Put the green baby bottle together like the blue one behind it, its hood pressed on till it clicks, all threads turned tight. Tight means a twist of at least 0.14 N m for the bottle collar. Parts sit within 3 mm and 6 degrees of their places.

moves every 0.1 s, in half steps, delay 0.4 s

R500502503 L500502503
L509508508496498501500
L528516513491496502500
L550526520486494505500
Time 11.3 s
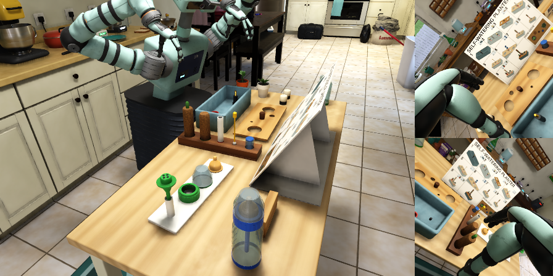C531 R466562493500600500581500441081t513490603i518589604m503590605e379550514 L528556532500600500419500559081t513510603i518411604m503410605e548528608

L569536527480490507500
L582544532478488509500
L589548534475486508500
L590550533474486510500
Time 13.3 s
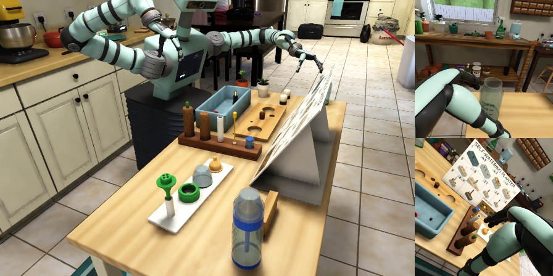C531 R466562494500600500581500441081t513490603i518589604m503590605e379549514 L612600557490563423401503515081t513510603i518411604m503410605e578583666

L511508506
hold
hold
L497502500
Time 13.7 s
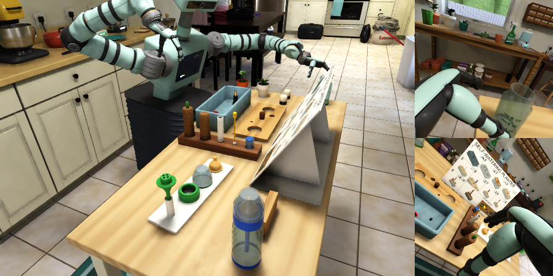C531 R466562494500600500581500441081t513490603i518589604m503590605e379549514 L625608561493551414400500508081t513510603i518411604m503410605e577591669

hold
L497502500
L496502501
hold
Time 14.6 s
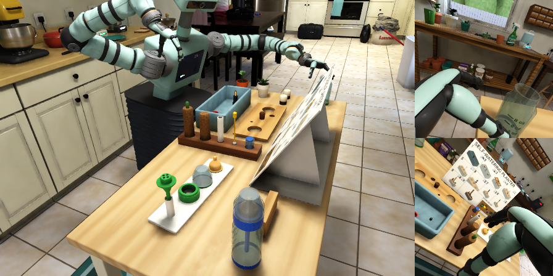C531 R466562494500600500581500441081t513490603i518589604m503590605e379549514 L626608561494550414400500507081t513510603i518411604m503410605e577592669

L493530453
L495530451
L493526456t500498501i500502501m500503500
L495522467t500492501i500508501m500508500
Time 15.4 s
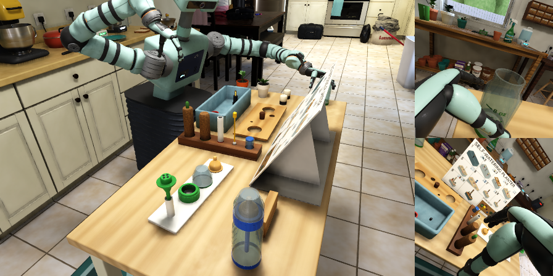C531 R466562494500600500581500441081t513490603i518589604m503590605e379549514 L623617547494550414400500507081t513509604i518412605m503412605e579601656

Lt500498500i500499500m500505500
Lt501479498i500509499
Lt502461492i499521497m500509498
Lt504450484i499530494m500515497
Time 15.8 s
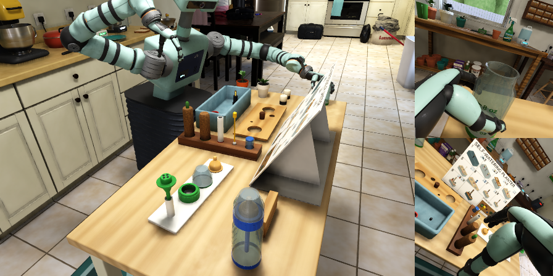C531 R466562494500600500581500441081t513490603i518589604m503590605e379549514 L624618544494550414400500507058t513496604i518426605m503425605e579603654

Li499531494m500517497
Lt505452483i500532493m500518496
hold
Lm501518496
hold
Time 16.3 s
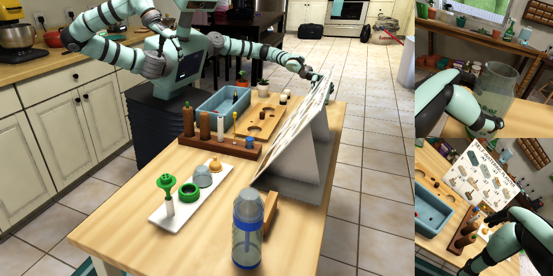C531 R466562494500600500581500441081t513490603i518589604m503590605e379549514 L623618544494550414400500507053t513493605i517427605m503427605e579603654

hold
hold
hold
L500498503
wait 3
L496482501
L489464499
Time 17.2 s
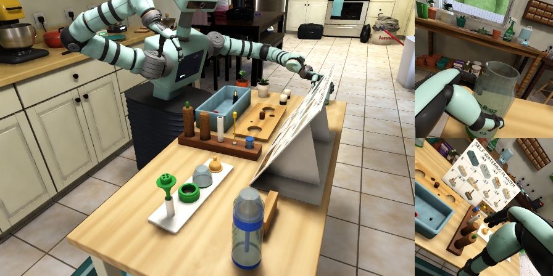C531 R466562494500600500581500441081t513490603i518589604m503590605e379549514 L624618544494550414400500507053t513493605i519427605m504427605e579602654

L472450493
L457440485
L445432480
L439426476
L436424476
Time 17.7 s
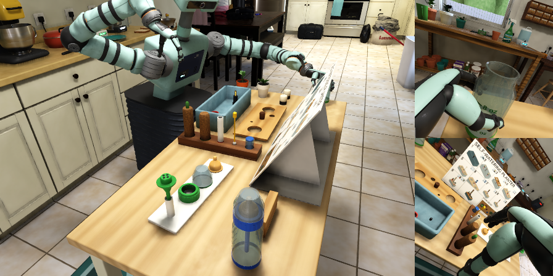C531 R466562494500600500581500441081t513490603i518589604m503590605e379549514 L623614544494550414400500507053t513493605i519427605m504427605e579600654

L436426476
L436426476
L435426475
L435428475
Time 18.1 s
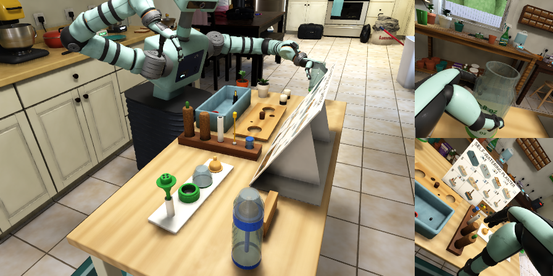C531 R466562494500600500581500441081t513490603i518589604m503590605e379549514 L612599539495550414400500506053t513493605i519427605m504427605e581593651

L438430475
L442436477500500500500
L447446480
L457456485
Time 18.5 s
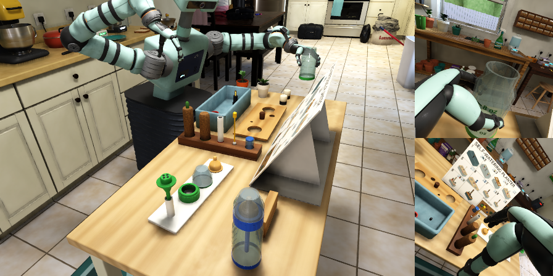C531 R466562494500600500581500441081t513490603i518589604m503590605e379549514 L598583534495550414400500506053t513493605i519427605m504427605e582584644

L467466489500500500500
L480482496
hold
hold
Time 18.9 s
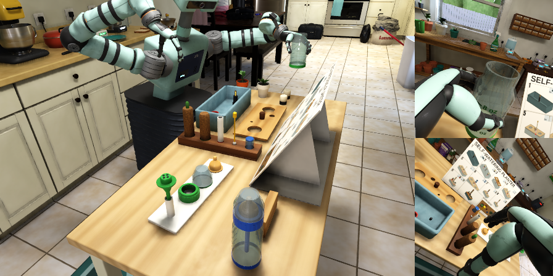C531 R466562494500600500581500441081t513490603i518589604m503590605e379549514 L585569528495551414400500506053t513493605i519427605m504427605e581574635

Lt506452482i498532493
hold
hold
B500498500
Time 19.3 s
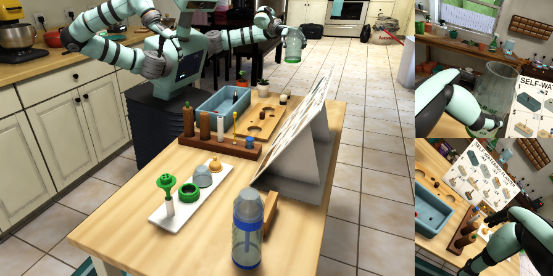C531 R466562494500600500581500441081t513490603i518589604m503590605e379549514 L580564526495551414400500506053t513493605i519427605m504427605e580570631

B499494502
B497487504
B496480506
B495473508
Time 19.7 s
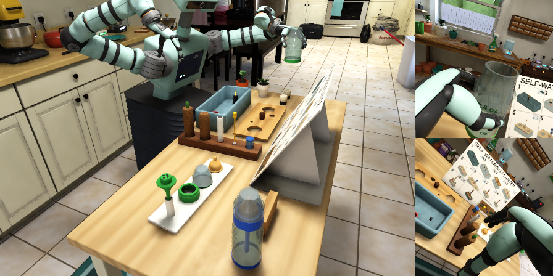C531 R466562494500600500581500441081t513490603i518589604m503590605e379549514 L580564526495551414400500506053t514492605i517427605m504427605e580570631

B494466509
B493460511
B492455513
B491450514
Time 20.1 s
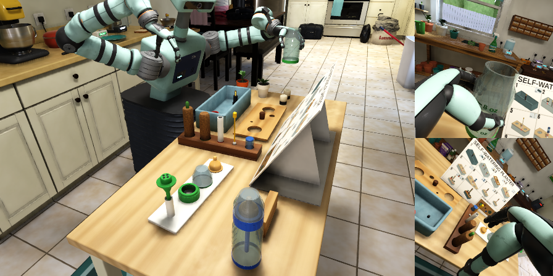C531 R462562489500600500582500443081t513490603i518589604m503590605e374549507 L576564523496550414400500504053t514492605i517427605m504427605e574570628

B490445516
B490441517
B489437518
B489434518
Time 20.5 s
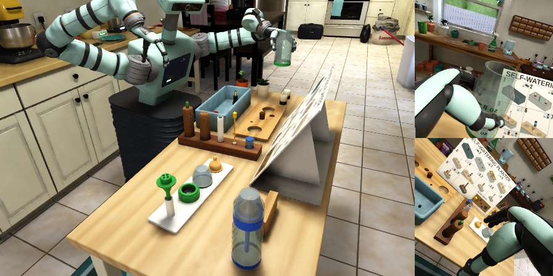C531 R454562477500600500584500445081t513490603i518589604m503590605e367549495 L567564515499551414400500501053t514492605i517427605m504427605e563570622

Lt503453482 B489432519
B488431520
B488430520
B489430520
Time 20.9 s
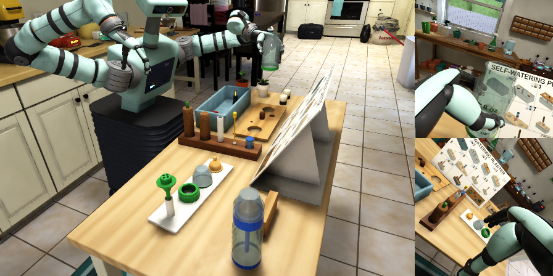C531 R440562456500600500587500450081t513490603i518589604m503590605e351549467 L550564501504551414400500495053t514492605i517427605m504427605e538570605

B489431519
B490433519
B491434519
B491437519
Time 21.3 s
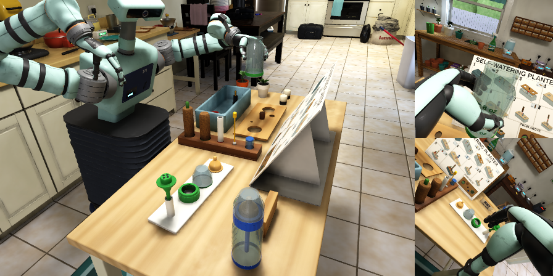C531 R428562437501600500589500455081t513490603i518589604m503590605e342549446 L535564488509550414401501490053t513492605i517427605m504427605e522571593

B490440518
B490444516
B491449515
B492454513
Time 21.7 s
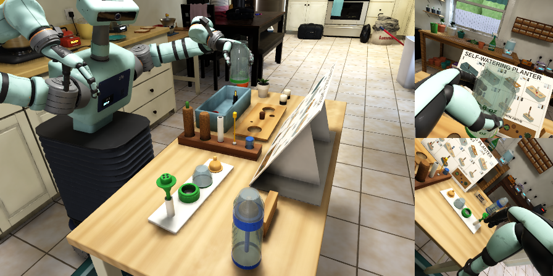C531 R417562412500600501592500461081t513490603i518589604m503590605e331548409 L521565470514551415401500483053t513493605i517427605m504427605e498572570

B493460511
B494466510
B495473508
B496479506
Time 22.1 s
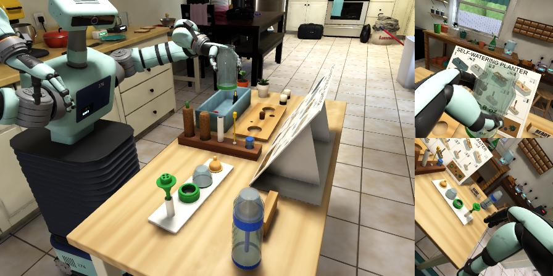C531 R410562397500600500594500465081t513490603i518589604m503590605e326548393 L511564459518550416402500479053t513493605i517427605m504427605e486572560

B497486504
B499493503
hold
hold
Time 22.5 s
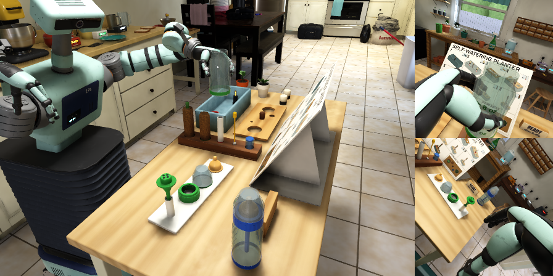C531 R405562385500600500595500468081t513490603i518589604m503590605e321548376 L505564450520551416403500476053t513493605i517427605m504427605e475572549

hold
hold
hold
hold
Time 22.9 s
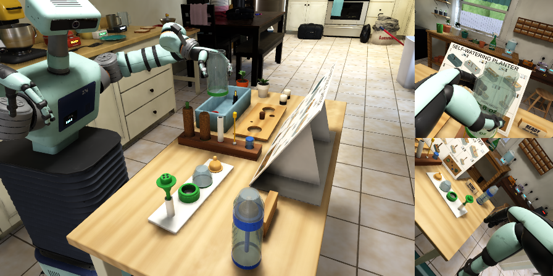C531 R406562384500600500595500468081t513490603i518589604m503590605e320548374 L505564450521550416403500476053t513493605i517427605m504427605e474572548

hold
R503504497 L487508485500490500500e495466494
R506504498t500502501i500498501m500497500 L471516470500480500500e492442475
R519510494500494500500t500508501i500492501m500492500e499512493 L456532459500476500500e484416464
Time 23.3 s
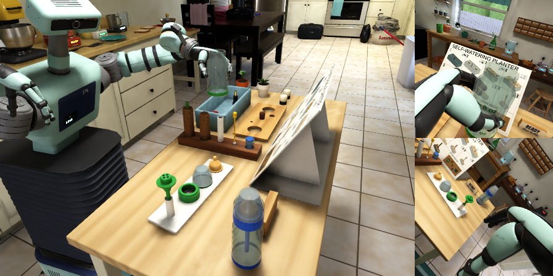C531 R405562384500600500595500468081t513490603i518589604m503590605e320548374 L505564449521551416403500476053t513493605i517427605m504427605e474572548

R537518494500488500500t500511501i500489501m500488500e520520472 L448554456501476502500e472394450
R560528492500482500500t500513500i500488500m500488500e538520464 L446572457501476502500e464394435
R577534493500478500500t500511500i500489500m500488500e549516462 L445578458501478502500e458410419
R588538494500474500500t500511500i500489500m500489500e562520461 L446582460501480502500e459434408
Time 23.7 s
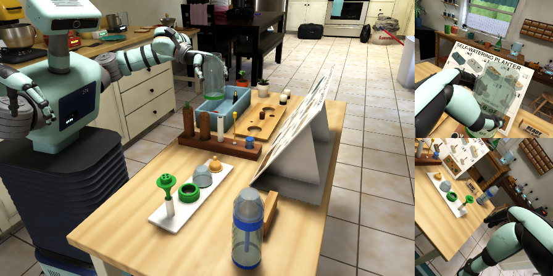C531 R406562384500600500595500469081t513491604i518588605m503588605e320548374 L500567446529550418406500467053t513492605i517427605m504427605e474567544

R595540493500470500500t500512500m500495500e567522465 L447584461501482502500e459456403
R600542492500468497500t500502500i500499500 L446586463501486502500e454470399
R600542492500468497500t500504500i500497500m500498500 L446586463501486502500e446476396
R598540493500470497500t501518497i500486498m500492499 L450586464501486502500e441484400
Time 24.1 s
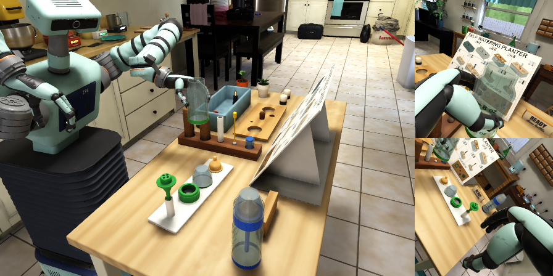C531 R420568383499600500599501483054t513506604i518572606m503573605e333553364 L488582437543550425413500451053t513493605i517427605m504427605e468550529

R598540493500470497500t500500499i500499500m500498500 L455580467501490502500e448504410
R597540492500470497500t500495500 L461568473501492502500e459516429
R594540492500472497500 L469558480501494502500e471524446
R584536493500474497500 L482546486500496500500
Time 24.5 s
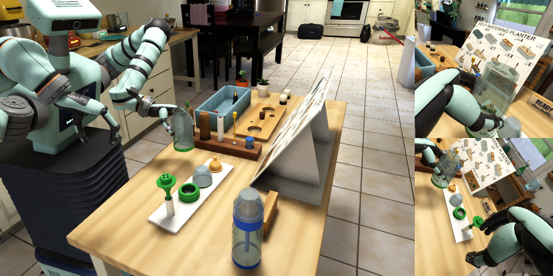C531 R443578381499600500600501510035t513517604i518563605m503566605e361565353 L475603429552550431420500440053t513493605i517427605m504427605e456546501

R571530493500478497500 L493536492
R557526492499484498500 L497524497501500502500e496506490
R543520494499488498500 L500512497
R524512494
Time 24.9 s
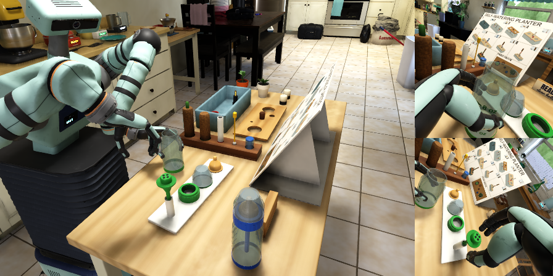C531 R461586381499600501596501529041t513513604i518566606m503566605e377573352 L468615425555550434423500436053t513493605i517427605m504427605e452552490

L502506496
hold
hold
hold
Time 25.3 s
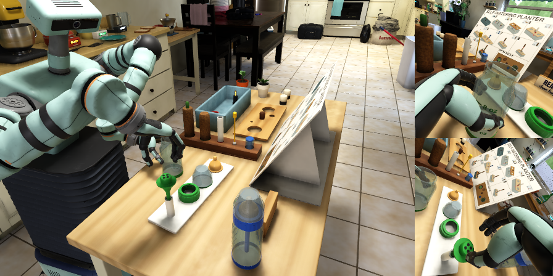C531 R472590380499600500592501540042t513512604i518566606m503567605e390579355 L468618425556550434423500436053t513492605i518427605m504427605e452556488

hold
R505504496
R506504492
R506504492
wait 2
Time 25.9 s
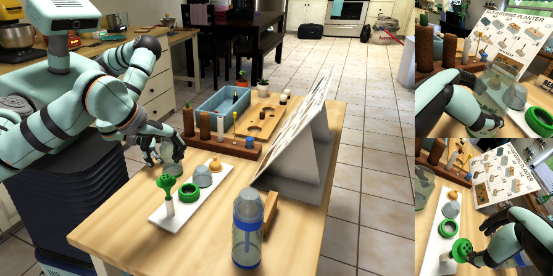C531 R472590380500600500592500540042t513512604i518566606m503567605e390579355 L468618425556550434423500436053t513492605i518427605m504427605e452556488

R503516495
R503530495
R503540495
R503542495
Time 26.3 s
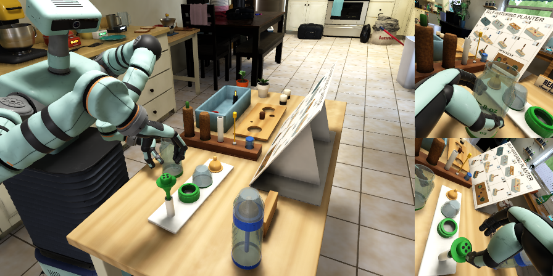C531 R472590379500600500592500540042t513512604i518566606m503567605e391580356 L468618425556550434423500436053t513492605i518427605m504427605e452556488

R503538495
R502528496t500503500i500497500m500497500
R503518497t500509500i500491500m500492500
Rt500512500i500488500m500488500
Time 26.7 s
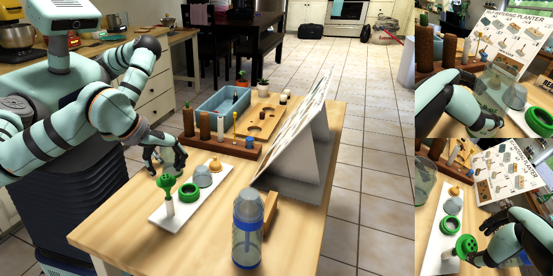C531 R472598379500600500592500540042t513512604i518566606m503567605e389583355 L468619425555550434423500436053t513492605i518427605m504427605e452556488

R505506496502498499500t500506499i500496499m500498499
Rt501519494i499489496m500494497
R502504496500500500500t504534485i499479491m500489495
Rt505539479i499474488m501486495
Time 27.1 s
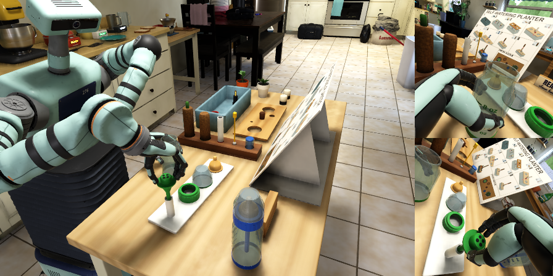C531 R472601379500600500592500540028t513519605i518559606m503560606e388585354 L468618425556550434423500436053t513492605i518427605m504427605e452556488

Rt504530486i500477491m501493498
Rt505530485i499474489m501491497
R505500496t506530485m500490497
R505482496i497475490
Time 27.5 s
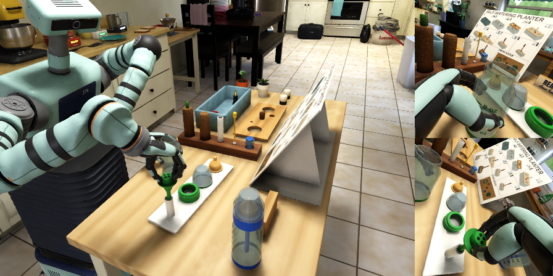C531 R472602379500600500591500540018t512526603i517557605m503555603e388585354 L468618425556550434423500436053t513492605i518427605m504427605e452556488

R503462497t507530486i501476491m500491497
R503438497t504528487i504477491m501493497
R503418497500502500500t502527488i504479493m501495498
R502408509t500525489i503480493
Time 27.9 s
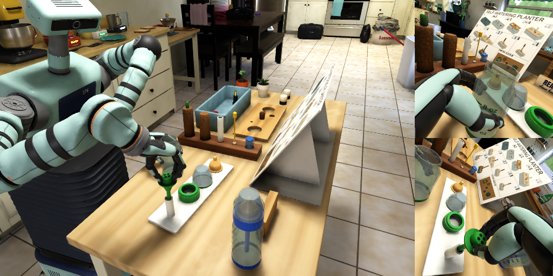C531 R472600379500600500591500540017t513526603i513557604m503554604e388584355 L468618425556550434423500436053t513492605i518427605m504427605e452556488

R501406526t500523491i500482494m500496499
R497424554t500521492m500497499
R494448580t501519493
R493466594500502500500t502518494i499484495
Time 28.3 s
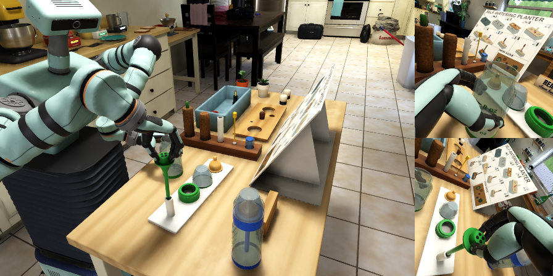C531 R472585379500600500592500540017t515526603i517557605m503554604e391578356 L468618425556550434423500436053t513492605i518427605m504427605e452556488

R492476600t503517494
R494480602i498485495
R494486599t504519494
R495516588t504521492i498483494m501496498
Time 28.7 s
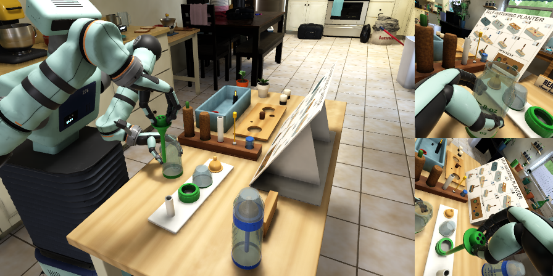C531 R470568397500600499592500539018t511525603i519557605m503555604e398567361 L468618425556550434423500436053t513492605i518427605m504427605e452556488

R496552568503502500500t504522492i499482494m501495498
R499582535t504522491
R502598509t505523491i499481493
R503592497
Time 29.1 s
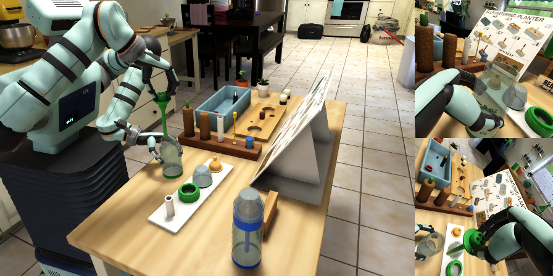C531 R469565417500600499592500538018t512525604i518557605m503554604e403563365 L468618425556550434423500436053t513492605i518427605m504427605e452556488

R503578497
R503562497
R503546497
R503526497
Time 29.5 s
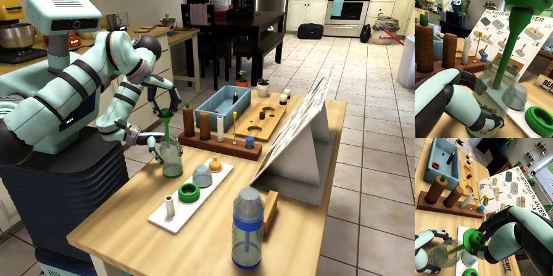C531 R468583424500600500593500538018t512525603i518557605m504554604e404569364 L468619425555550434423500436053t514492605i518427605m504427605e452556488

hold
Rt504522491i499482493m500496498
hold
hold
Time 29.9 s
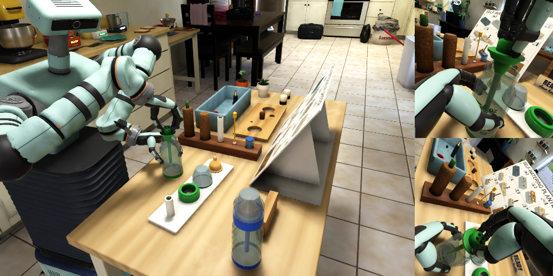C531 R468595424500600500593500538018t513525604i518557605m504554604e403577362 L468618425555550434423500436053t513492605i518427605m504427605e452556488

hold
Rt504523491i498481493m500495498
R502504499
hold
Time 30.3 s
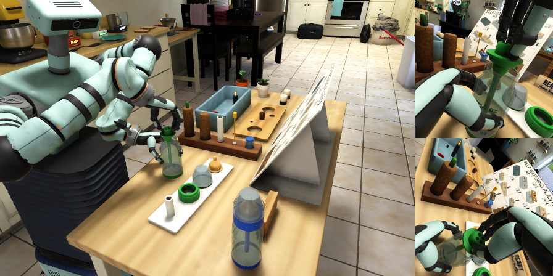C531 R468595424500600500593500538018t513525603i519557605m503554604e403577362 L468618425555550434423500436053t513492605i518427605m504427605e452556488

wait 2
R505504496t505522491i498482493m501496498
R506504492
R506506492
R503510495
R503514497
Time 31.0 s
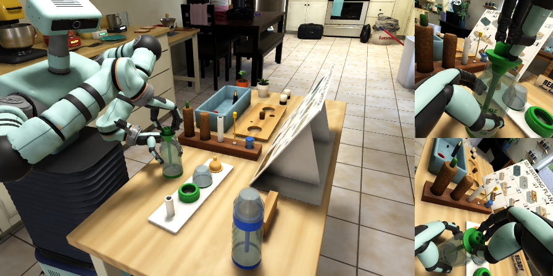C531 R468595424500600500593500538017t513525603i519556605m503554603e403577362 L468618425556550434423500436053t513492605i518427605m504427605e452556488

R503514497t504523491i498481493m500496499
R503514497
R502514496
R503514497
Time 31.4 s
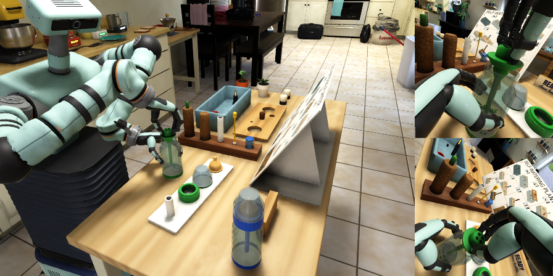C531 R468597424500600500593500538018t514525604i519557605m504554603e403578362 L468618425555550434423500436053t513492605i518427605m504427605e452556488

R503514497
R503512497t503522491
R503504497 L503504497
hold
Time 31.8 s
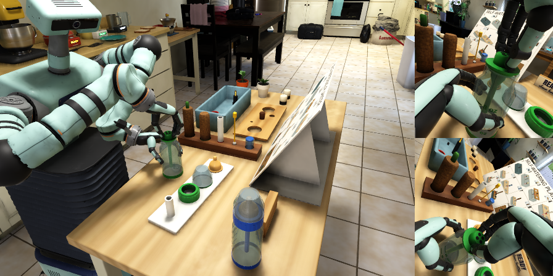C531 R468599423500600500593500538018t514525604i519557605m504554604e402579361 L468618425555550434423500436053t513492605i518427605m504427605e452556488

hold
hold
hold
hold
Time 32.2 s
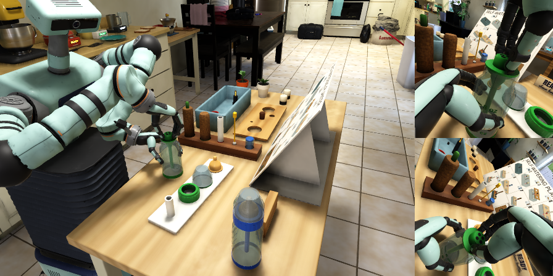C531 R469599424500600500593500538017t514525604i519557605m504554604e402580361 L468618425555550434423500436053t513493605i518427605m504427605e452556488

Rt503520493i498483494m500497499
Rt502510497i499491497m500498499
R503502497t500499500i501500500m501500500
Ri501501500m500501500
R503500497t500499500i500501500m500502500
R503482497500502500500t500499500i500502500m500503500
R506464498498504501500t500498500i500503500m500504500
